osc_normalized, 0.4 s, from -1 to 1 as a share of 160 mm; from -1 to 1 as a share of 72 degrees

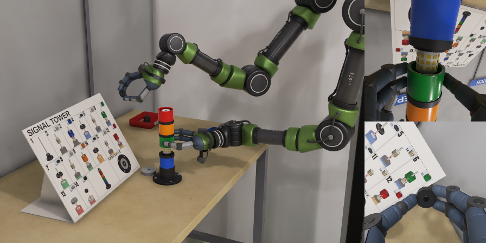R 777 -88 272, 84 -15 -52, 31 -66 68, 19, tips 0 -19 144, 12 18 146, -12 16 146. L 639 40 142, 99 -14 0, 14 99 -1, 42, tips 0 30 145, 12 -30 146, -12 -30 146. Base. Camera 714 1618 744, -7 -94 -32, -100 8 -1

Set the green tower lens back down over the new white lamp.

[-0.222, -0.178, -0.393, 0.245, 0.189, -0.370, 0.94, 0.000, 0.000, 0.000, 0.000, 0.000, 0.000, 0.000, 0.000, 0.000, 0.000, 0.000, -0.013, 0.000, 0.000, 0.000, 0.56, 0.000, 0.000, 0.000, 0.000, 0.000, 0.000, 0.000, 0.000, 0.000, 0.000, 0.000, 0.000]
